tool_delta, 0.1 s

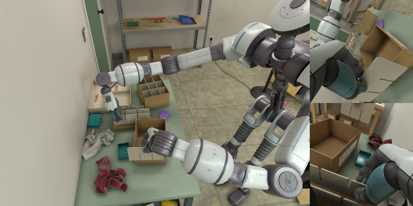R -233 975 960, 29 96 -1, 10 -4 -99, 13, tips 21 41 153, 30 75 155, 6 75 155. L -52 853 626, -45 89 5, -1 5 -100, 0, tips 21 -49 153, 30 -66 154, 6 -67 154. Base. Camera 1084, -1 67 74, 100 1 0

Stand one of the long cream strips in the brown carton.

R500500500500500500493t500504500i500495500m500495500 L500500500t503479492i499514495m500507497 B500500500
